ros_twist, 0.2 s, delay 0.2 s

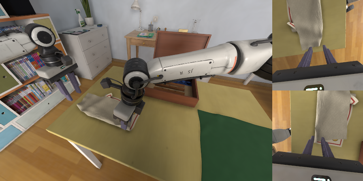R 385 41 41, 7 16 -98, 91 -42 0, 30. L 510 300 88, 0 0 -100, -94 34 0, 44. Base. Head 0 42. Camera 154 0 433, 74 0 -67, 0 -100 0

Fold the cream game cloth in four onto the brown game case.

right_twist: {linear: {x: 0.082, y: -0.012, z: 0.039}, angular: {x: -0.13, y: 0.03, z: 0.18}}
right_gripper: {position: 0.044}
left_twist: {linear: {x: 0.056, y: -0.019, z: -0.020}, angular: {x: -0.02, y: 0.01, z: -0.04}}
left_gripper: {position: 0.044}
cmd_vel: {linear: {x: 0.000, y: 0.000}, angular: {z: 0.00}}
head: {pan: 0.00, tilt: 0.00}
